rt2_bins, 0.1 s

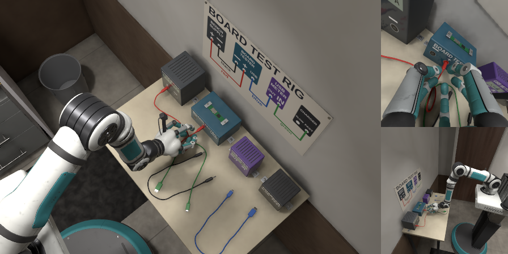R 643 176 79, 83 11 -54, -4 -97 -26, 30, tips 0 -23 146, 22 -7 147, 13 19 147, -13 19 147, -22 -7 147. Base. Camera 385 -274 1369, 20 33 -92, 85 -53 -1

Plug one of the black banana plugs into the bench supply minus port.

0 123 122 128 127 137 121 202 128 128 128 128 128 128 128 128 128 128 128 128 128 128 128 128 128 128
